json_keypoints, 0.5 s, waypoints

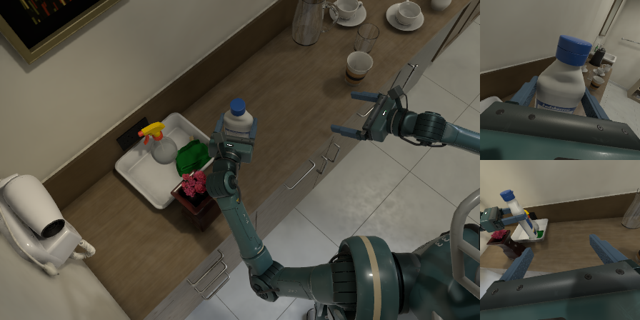R 497 180 339, 48 77 -42, 85 -53 1, 110. L 492 464 308, 96 -19 -19, -19 -98 1, 78. Camera -65 437 1234, 43 2 -90, 0 -100 -2
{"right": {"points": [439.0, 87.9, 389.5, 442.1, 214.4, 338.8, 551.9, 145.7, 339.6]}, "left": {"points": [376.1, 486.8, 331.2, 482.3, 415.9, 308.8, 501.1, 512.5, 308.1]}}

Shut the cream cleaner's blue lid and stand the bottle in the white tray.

{"right": {"points": [438.7, 87.4, 389.7, 441.6, 213.9, 339.0, 551.5, 145.4, 339.7]}, "left": {"points": [340.7, 594.4, 353.4, 451.5, 534.4, 331.5, 463.5, 622.3, 331.2]}}
